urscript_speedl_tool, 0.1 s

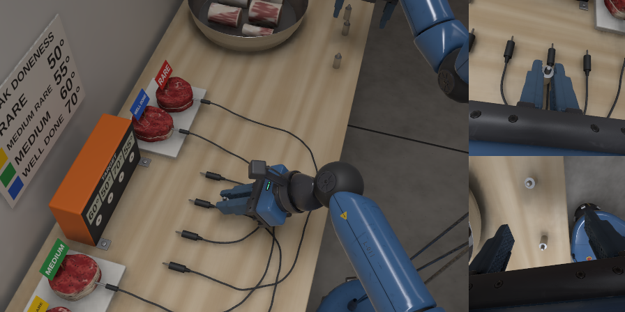R 287 746 938, -5 99 10, 96 8 -26, 94. L -7 797 481, -76 60 23, 29 0 96, 15. Base. Camera 848, 1 81 59, 100 -1 0

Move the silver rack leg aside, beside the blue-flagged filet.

speedl(in_tool([0.000, 0.000, 0.000, 0.00, 0.00, 0.00]), a=5) # right
rq_move(0) # right
speedl(in_tool([0.111, 0.161, 0.122, 0.00, 0.00, 0.00]), a=5) # left
rq_move(255) # left
set_base([0.000, 0.000, 0.00])
